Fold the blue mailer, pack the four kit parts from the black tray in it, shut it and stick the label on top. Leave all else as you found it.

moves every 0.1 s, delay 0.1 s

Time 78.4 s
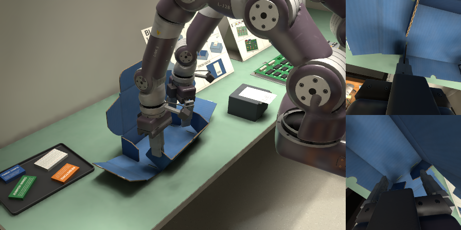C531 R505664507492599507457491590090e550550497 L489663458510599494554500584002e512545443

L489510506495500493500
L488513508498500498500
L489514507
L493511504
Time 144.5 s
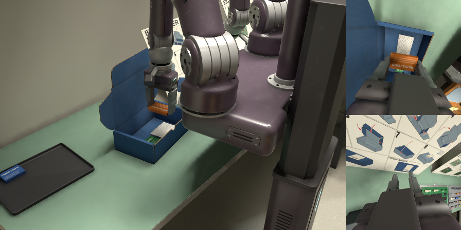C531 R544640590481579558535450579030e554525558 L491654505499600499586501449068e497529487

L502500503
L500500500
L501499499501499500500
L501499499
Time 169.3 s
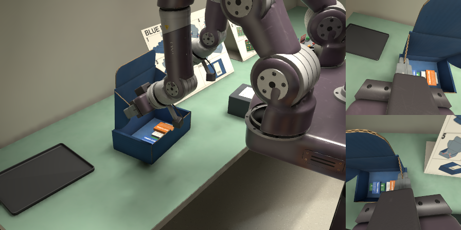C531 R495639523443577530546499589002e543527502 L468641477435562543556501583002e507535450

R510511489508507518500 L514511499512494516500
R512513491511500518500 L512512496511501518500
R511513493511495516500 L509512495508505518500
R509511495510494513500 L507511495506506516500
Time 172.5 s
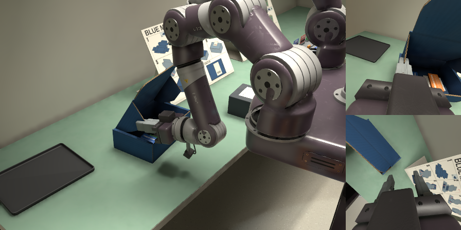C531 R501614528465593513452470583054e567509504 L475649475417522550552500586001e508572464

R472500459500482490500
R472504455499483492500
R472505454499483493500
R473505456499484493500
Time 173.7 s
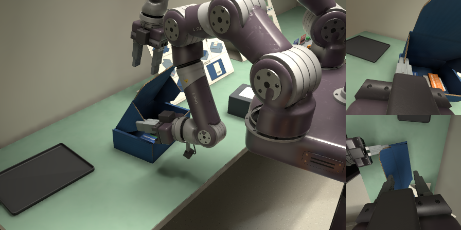C531 R480616497484599501416486552054e547521493 L475649474417522550552500586002e508572464

R506508499
R511518497500500499500
R513525495500499497500
R514530494500499495500 L501498500
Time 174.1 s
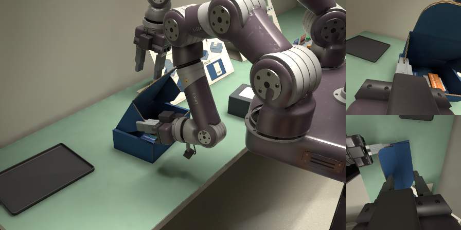C531 R482621496485599500416487552054e547521493 L475649474417523550552501586002e508572464

R511532496500500494500
R506530498500501494500
R502527500500500495500
R501522501500500496500
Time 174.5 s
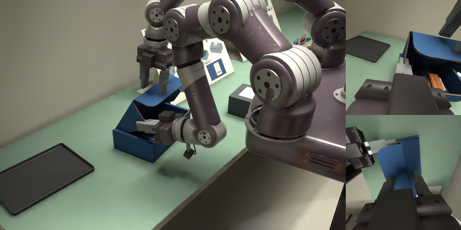C531 R486633494494600500415495552054e541527492 L475649474417522550552501586002e508572464

R501513501500500497500
hold
hold
hold
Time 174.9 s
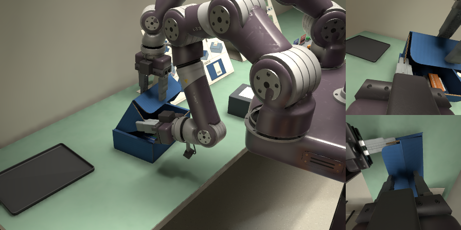C531 R485637495498600500415499552054e538532493 L475649474417523550552500586002e508572464

L501498500501500500512
hold
hold
hold
L505499497
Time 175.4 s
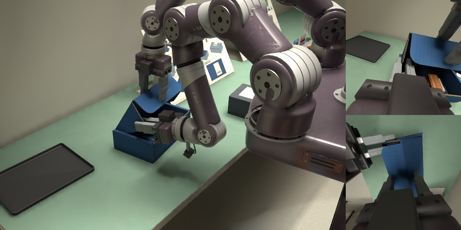C531 R485638495498600500415498552055e537532493 L475649474417522550552500586014e508572464

R501501500 L513497493
L517494487496501499500
L517493481490503496500
L508495479484505493500
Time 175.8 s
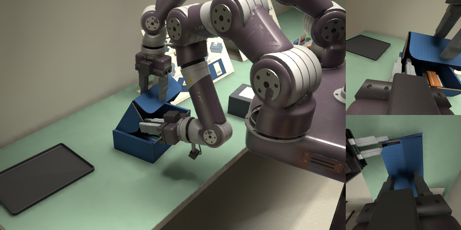C531 R485638495498600500415498552055e537532492 L479647471417524550552501585014e510571464

L494498483480507490500
R503502499500500502500 L485500486478508489500
R507505497500500505500 L484500487477509489500
R511507494500500507500 L484499488477510489500
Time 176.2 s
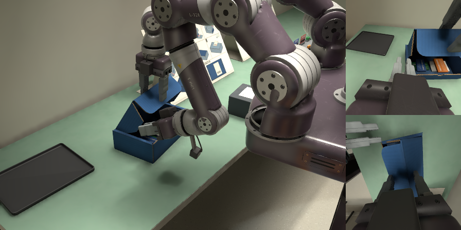C531 R486638494497600500415497552055e538532492 L478647464427549547561517577014e500555452

R514509493500500508500 L484499491477510489500
R514510493500500508500 L484500495478511490500
R512510494500500505500 L483501499479513490500
R509508496500500502500 L483502504479514489500
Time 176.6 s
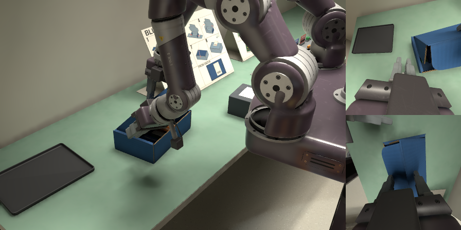C531 R490642491485599500415487552055e541528491 L470647460443574536576530558014e500535441

R505504498500500501500 L483503507479515489500
L483502510481516489500
L483502511482517488500
L484503510484518487500
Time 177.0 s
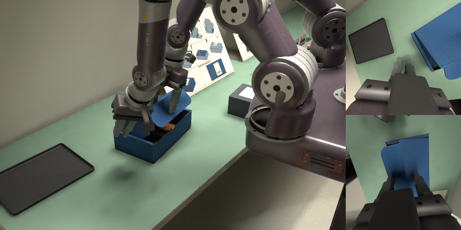C531 R493644490483598500416485552055e541528490 L461648463463590522591530529014e501530440

L484502511486519487500
L484503514488520488500
L485505518490522490500
L487508524493522492500
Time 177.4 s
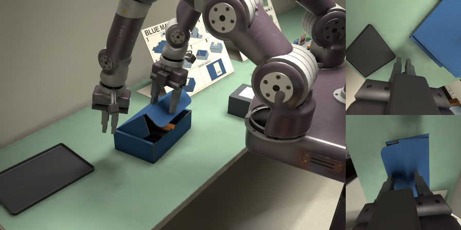C531 R493644490483599500416485552055e541528490 L453650469486599509599514495014e496536444

L490510529497522495500
L494512531501521496500
L497512534504520496500
L505513536504515499500
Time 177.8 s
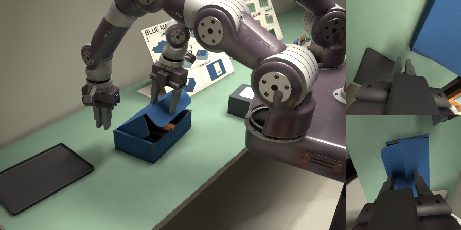C531 R493644490483599500416485552055e541528490 L448654481498600505592504462014e492549450

L515514537501508505500
L523515535507502502500
L527513530520500489500
R500500500 L522509519528501480500
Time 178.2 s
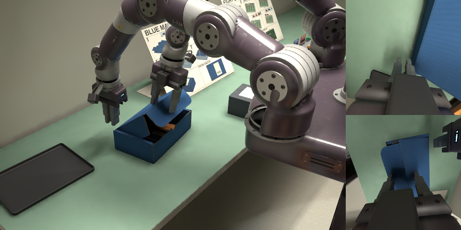C531 R493644490483599500416485552055e541528490 L453661497499599511586507449014e494556458

L515504507530502476500
L508499501524503480500
hold
hold
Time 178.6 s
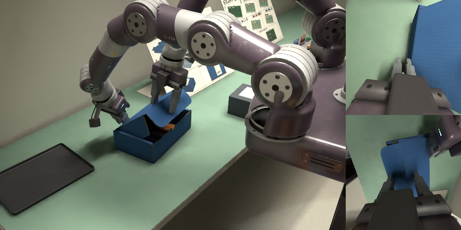C531 R493644490483599500416486552055e541528490 L460663502528584546585500447013e486565450

L503499500501499499500
hold
hold
hold
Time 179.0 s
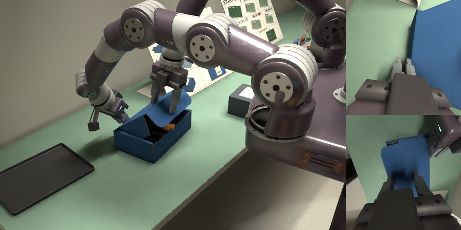C531 R493644490483599500415486552055e541528490 L460663502530582549585500447013e485567449

R498505503500500503500
R495510506500500505500
R493512507501500501500
R491513508501500497497
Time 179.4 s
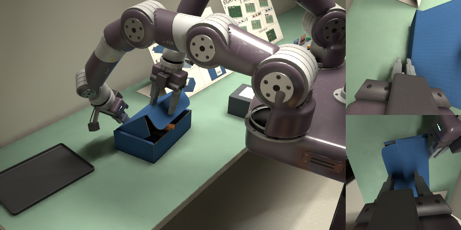C531 R492646491480598500416483552055e540530491 L460663502530582549585500447013e485567449

R494515505500500503500
R499515501500499510500
R504512499501499510500
R506511497500499506500
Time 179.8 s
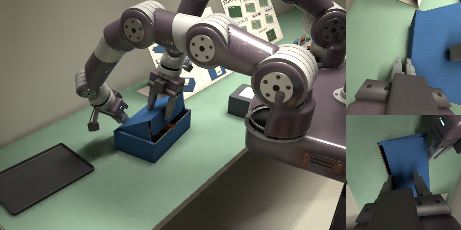C531 R490652493476597500417479551053e537534492 L460663502530582549585500447013e485567449

R505508497
hold
hold
R505503498500500496500 L496495496496500503500
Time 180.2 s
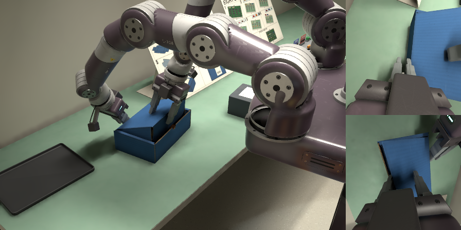C531 R491655492470595500417474550053e536535491 L460663502530582549585500447013e485567449

R507503497500500492500 L491489490492499505500
R509504496500500487500 L486482478487499508500
R509505496500500483500 L485479465484499510500
R508506496499500481500 L486477457482499511500
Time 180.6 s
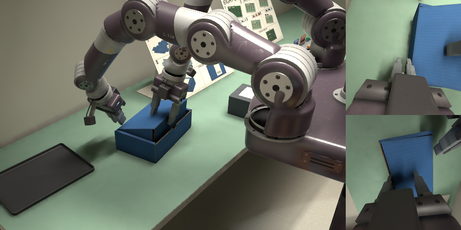C531 R492655492480598501415482550054e536536491 L457659497524589540586500448014e486560448

R507508496499500481500 L489477453482498511500
R505510497499500483500 L496478455484493510500
R504512499499500486500 L504480458487487509500
R503512500499500490500 L512482465492482507500
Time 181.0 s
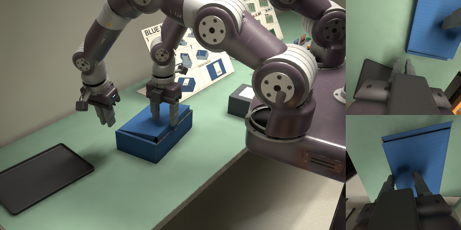C531 R494658491506600501414504550053e531543490 L452650477508598518588501453014e491544444

R502510500499500494500 L518485471496479506500
R502506500 L520486473497478506500
R502506500500500499503 L519487475497479505500
R502506500 L514490481498483504500
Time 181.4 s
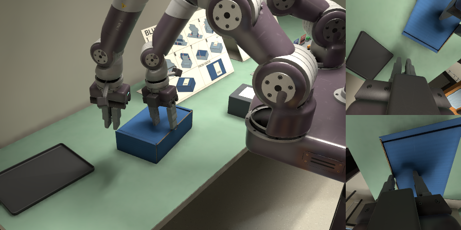C531 R494661491514599500414512550051e528548490 L459643464494599510598508481014e499530439

L509493487499489503500
L505496494499494501500
hold
L500500500
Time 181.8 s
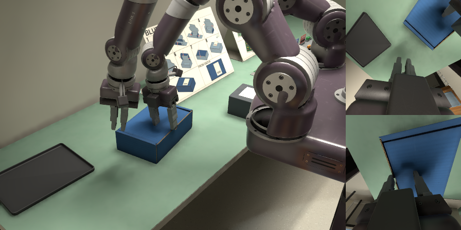C531 R494661491514599501414512550053e528548490 L463640457487599507599513499014e503524436

hold
hold
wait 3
L499500501
hold
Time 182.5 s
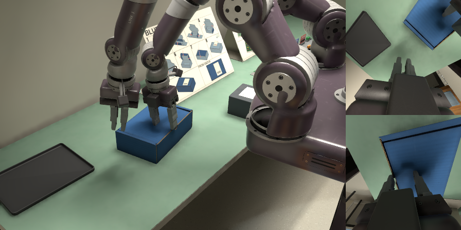C531 R494661491514599501414512550053e528548490 L463640457488599507599512499014e503525436

hold
hold
R502496500499500498497 L502499498502499503510
R502485501499500499500 L505498496504497506500
R504474508500500506500 L509496493506494509500
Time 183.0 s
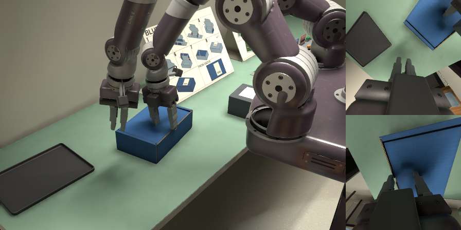C531 R494660491515599500414512550053e529548490 L463640457486599508599514500024e503524436

R507469515500500514500 L512495490507492512500
R509476520501500518500e513477507 L513494489508492513500e521497487
R508486523502500520500e510485506 L513495490509493513500e522501487
R508490526502501521500e518478514 L511496490509493512500e515501490
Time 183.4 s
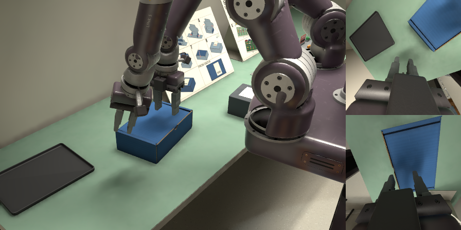C531 R496650496497600501414497550050e537534493 L466639453469594515595529512024e510521432

R506489525502500521500 L510496491509493511500
R507491527505500520500 L510497491509493511500
R509491533508501521500 L511495490510493512500
R511491540510501523500 L513495489510493512500
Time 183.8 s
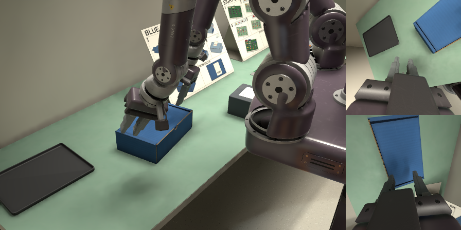C531 R499645507466594505419468550050e544526500 L471637449451584524586543528024e515521428

R511491541513500523500 L511496490508494511500
R511492541516499522500 L507497493506496508500
R510493542519499520500 L503498497503498504500
R510493539519500519500
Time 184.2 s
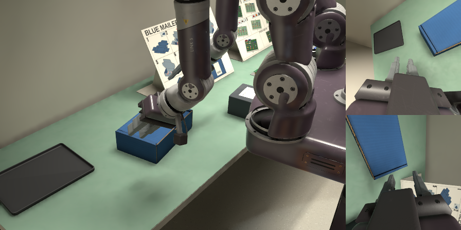C531 R504642525437575521436435540050e545529510 L475635445436572529576551541024e514525427

R510494532516500516500 L501499500
R507496522511499511500
R504498512507499507500
hold
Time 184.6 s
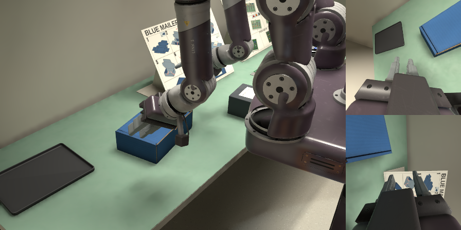C531 R507639538422553534452415522050e544540523 L475635445436571529575552541024e515525427

hold
hold
hold
hold
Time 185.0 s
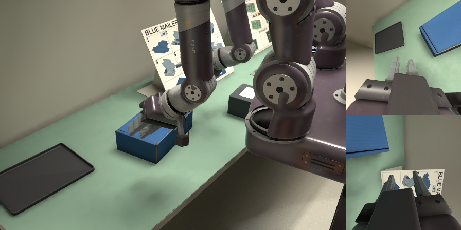C531 R508639539421550535455413520050e544542524 L475635445436571529575552541024e515525427

hold
hold
R500500500 L501499499
hold
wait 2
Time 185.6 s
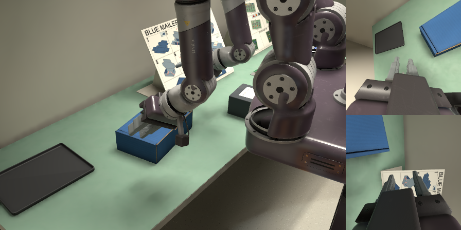C531 R507639539421550535454413520050e543542524 L475635445436571529575552541024e515525427

B496499499
B488497497
B478495494
B467493492
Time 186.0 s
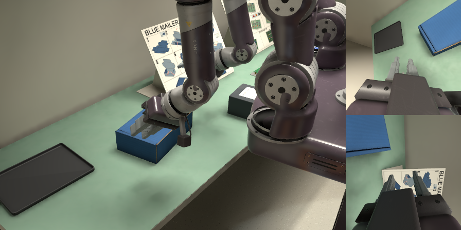C531 R511640539421550536454413520050e546542524 L478636444436571529576551541024e517525427

B458490489
B451488487
B445487486
B441487485
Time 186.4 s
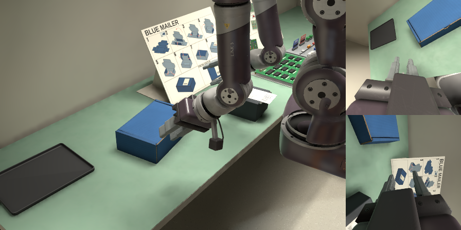C531 R534639535422550539455413522050e566542519 L498635442437571531577552538024e533525423

B437486484
B435485483
R502499499 B436486484
B436486484
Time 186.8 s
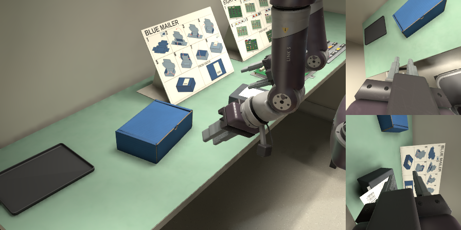C531 R566639529424550543457413524050e596542512 L525635437438571534578552534024e559525417

B439486485
B445487486
B453489487
B460491489
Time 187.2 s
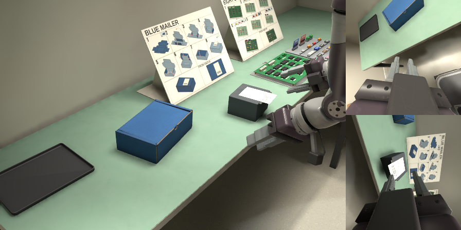C531 R595639521426549546458413526050e625543502 L550635432440571537580552531024e584525410

B468493492
B477495495
B488497497
hold
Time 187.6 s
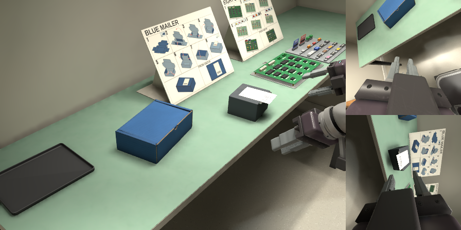C531 R609639517427549548459413527050e641543497 L562635428441571539580552529024e597525405

L498501501
hold
hold
hold
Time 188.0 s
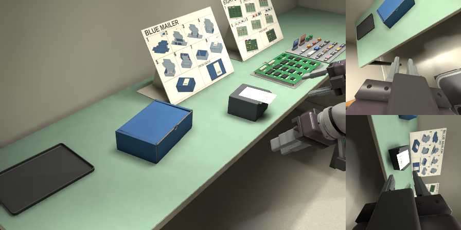C531 R608640517428550548458413527050e642542496 L561636429441571538581551529024e598525405

R497502502
R488508507
R478515514
R471519518
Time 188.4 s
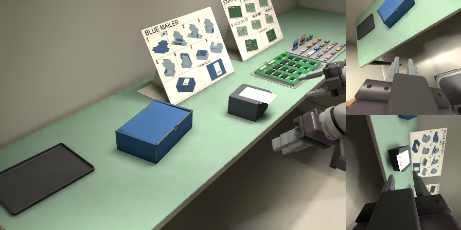C531 R605642520427550548458413527050e641544497 L562635428441571539581552529024e598525405

R471519518500501500500
R473518517
R477515515
R479513513
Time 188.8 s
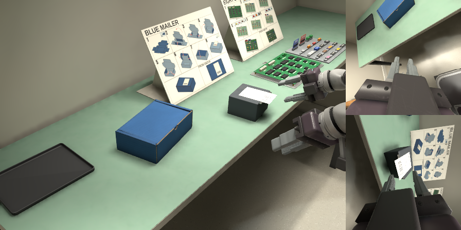C531 R592651528428549548459413527050e636552498 L562635429441571539581552529024e598525405

R483511511
R486509509
R489507507
R493505505
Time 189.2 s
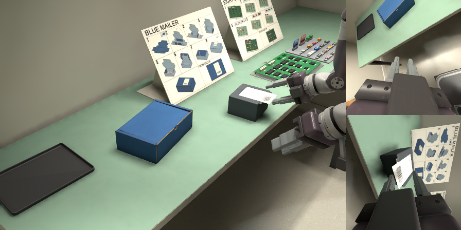C531 R584656533428550548459413527050e634558499 L562635429441571539581552529024e598525405

R497501503
hold
R500499500
hold
R501499499500500500460
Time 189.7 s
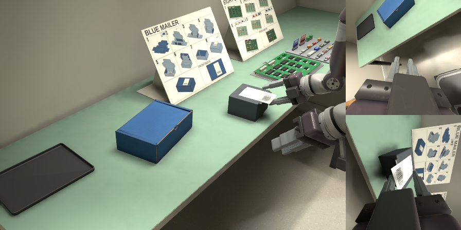C531 R583657534428550548459413527050e633560499 L562635428441571539581552529024e598525405

R501499499500500500460
R501499499500500500460
R501499500500500500485
hold
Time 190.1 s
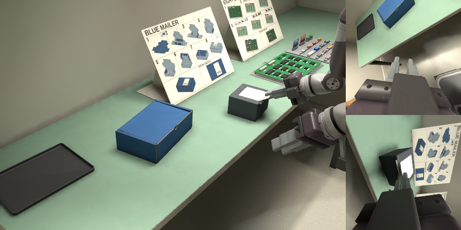C531 R583658534428550548458414528000e633560499 L562635429441571539581552529024e598525405

hold
R500498500
R500493501
R499487501
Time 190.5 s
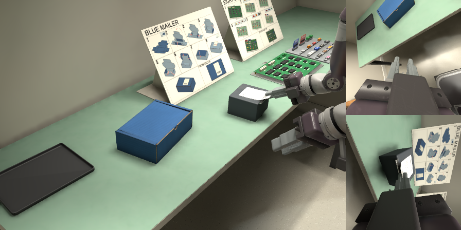C531 R583657534428550548458413528000e633560499 L562635428441571539581552529024e598525405

R499483501
R500482500
R500481500
R500481499
